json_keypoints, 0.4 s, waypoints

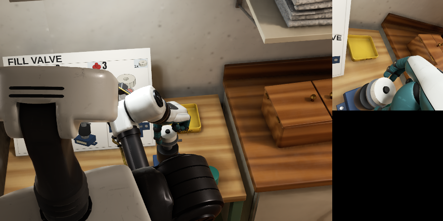R 454 -320 160, 0 1 -100, 48 -88 -1, 58, tips 15 10 124, 24 83 126, 6 83 126, -10 41 66, -21 39 60. Base. Camera -419 7 1187, 66 -24 -71, -34 -94 0
{"arm": {"points": [453.9, -321.9, 280.5, 435.6, -286.2, 160.9, 472.8, -354.4, 160.0], "thumb": [14.8, 10.3, 124.3], "index": [23.8, 82.9, 125.5], "middle": [6.3, 83.1, 125.5], "ring": [-9.8, 40.5, 65.9], "little": [-21.3, 38.6, 59.6]}, "base": [0.0, 0.0, 0.000]}

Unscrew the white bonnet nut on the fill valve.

{"arm": {"points": [454.5, -318.8, 282.5, 460.9, -285.3, 162.6, 448.8, -351.5, 162.3], "thumb": [14.8, 15.3, 124.3], "index": [23.8, 77.9, 125.5], "middle": [6.3, 78.1, 125.5], "ring": [-9.9, 40.6, 65.8], "little": [-20.7, 38.6, 59.0]}, "base": [0.0, 0.2, 0.001]}
